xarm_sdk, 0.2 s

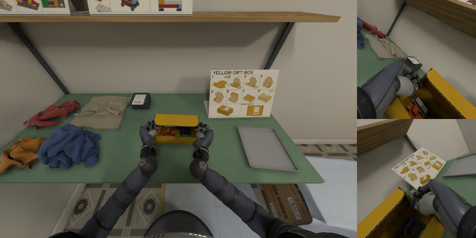R 527 -100 115, 91 35 -21, 38 -91 14, 0, tips 18 41 124, 23 55 126, 9 55 127, -12 44 120, -27 49 109. L 540 114 119, 87 -45 -21, -48 -86 -15, 0, tips 17 -41 123, 20 -56 126, 2 -53 126, -13 -46 122, -28 -49 109. Base. Head 0 46. Camera 130 0 575, 70 0 -72, 0 -100 0
right.set_servo_cartesian([527.4, -100.0, 115.2, 146.4, -75.7, 55.4])
right.set_gripper_position(0)
right.move_thumb(17.7, 40.6, 124.1)
right.move_index(23.5, 55.2, 125.5)
right.move_middle(8.9, 54.9, 126.7)
right.move_ring(-11.6, 43.9, 119.7)
right.move_little(-26.6, 48.8, 108.9)
left.set_servo_cartesian([540.1, 114.3, 118.9, -143.3, -75.0, -64.9])
left.set_gripper_position(0)
left.move_thumb(16.7, -40.9, 123.2)
left.move_index(19.7, -56.1, 126.0)
left.move_middle(2.0, -53.3, 125.8)
left.move_ring(-13.0, -46.3, 121.9)
left.move_little(-28.0, -49.1, 109.3)
base.move(0.0, 0.0, 0.0)
head.move(0.1, 45.8)

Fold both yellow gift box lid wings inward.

right.set_servo_cartesian([527.6, -95.1, 111.4, 148.0, -75.3, 55.2])
right.set_gripper_position(1)
right.move_thumb(17.6, 72.6, 107.1)
right.move_index(19.5, 35.2, 115.5)
right.move_middle(4.9, 36.9, 116.7)
right.move_ring(-11.6, 44.0, 119.3)
right.move_little(-26.8, 48.8, 108.9)
left.set_servo_cartesian([540.0, 109.1, 113.8, -146.9, -75.1, -62.3])
left.move_thumb(19.8, -72.1, 106.2)
left.move_index(19.7, -33.0, 115.2)
left.move_middle(4.7, -40.7, 119.1)
left.move_ring(-11.4, -41.8, 119.1)
left.move_little(-27.9, -49.1, 109.3)
base.move(-0.1, 0.0, 0.0)
